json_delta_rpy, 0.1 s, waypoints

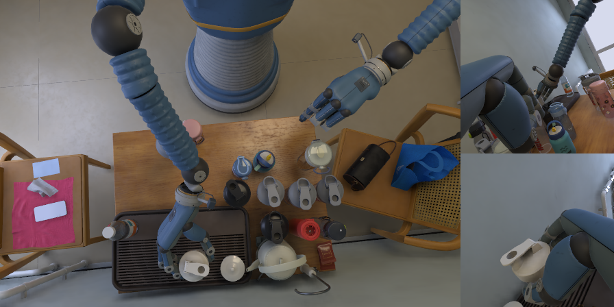R 1047 -250 159, 76 32 -56, 39 -92 -1, 73, tips 27 25 198, 36 123 199, 7 124 199, -22 118 194. L 625 150 247, 31 -59 -74, -49 57 -66, 0, tips 37 -70 129, 32 -77 198, 10 -70 119, -18 -64 107. Camera 885 -137 1205, -17 3 -98, 10 99 2

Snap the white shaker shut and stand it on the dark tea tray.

{"right": {"position": {"x": -0.2, "y": 2.1, "z": -21.1}, "rotation": {"roll": -0.5, "pitch": -0.7, "yaw": -0.7}, "grip": 0.38, "thumb": {"thumb_x": 0.0, "thumb_y": 23.0, "thumb_z": -3.0}, "index": {"index_x": 0.6, "index_y": -15.0, "index_z": -1.9}, "middle": {"middle_x": 0.3, "middle_y": -8.6, "middle_z": -1.8}, "ring": {"ring_x": 0.0, "ring_y": -0.1, "ring_z": 0.0}}, "left": {"position": {"x": 0.0, "y": -0.9, "z": -0.9}, "rotation": {"roll": 0.0, "pitch": -0.5, "yaw": 0.0}, "thumb": {"thumb_x": 1.0, "thumb_y": -0.2, "thumb_z": 0.0}, "index": {"index_x": -1.1, "index_y": -0.4, "index_z": 0.1}, "middle": {"middle_x": 0.0, "middle_y": 0.4, "middle_z": -0.1}, "ring": {"ring_x": 0.0, "ring_y": 0.0, "ring_z": -0.1}}}
